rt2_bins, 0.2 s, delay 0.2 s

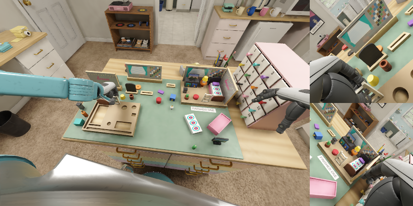R 416 -300 197, 0 0 -100, 94 34 0, 96, tips 15 -12 123, 21 106 124, 4 106 125. L 429 302 72, 5 2 -100, -99 -14 -5, 1, tips 15 -40 124, 23 -56 125, 6 -57 125. Base. Head 14 54. Camera 136 18 523, 57 14 -81, 24 -97 0

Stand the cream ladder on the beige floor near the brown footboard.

0 128 128 128 128 128 128 0 128 128 128 128 128 128 128 128 128 128 128 128 128 128 128 242 128 130 128 128 126 128 128 126 128 128 128 128 128 128
